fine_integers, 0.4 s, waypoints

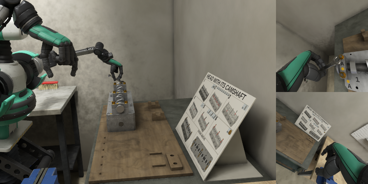R 345 -348 1216, 0 0 -100, 100 1 0, 30, tips 15 16 125, 15 78 126, 6 44 74, -10 40 66, -22 39 59. L 472 491 1016, -3 9 -100, -84 -54 -2, 9, tips 14 -35 124, 23 -58 125, 6 -58 125, -10 -43 56, -22 -42 51. Base. Camera 521 -1082 1341, 5 97 -26, 100 -6 -5
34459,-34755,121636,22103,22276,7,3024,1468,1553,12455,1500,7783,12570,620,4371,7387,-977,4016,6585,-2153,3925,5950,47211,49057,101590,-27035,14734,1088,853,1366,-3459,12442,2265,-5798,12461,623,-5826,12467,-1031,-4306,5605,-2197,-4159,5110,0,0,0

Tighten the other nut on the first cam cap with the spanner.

34448,-34756,121636,22108,22277,15,3038,1473,1559,12456,1501,7782,12568,613,4396,7412,-978,4018,6596,-2137,3925,5953,47636,48932,101620,-26987,14803,1098,23,1590,-5460,11642,2152,-4992,12161,570,-4869,12010,-1045,-4334,5590,-2156,-4156,5106,6,-20,-1
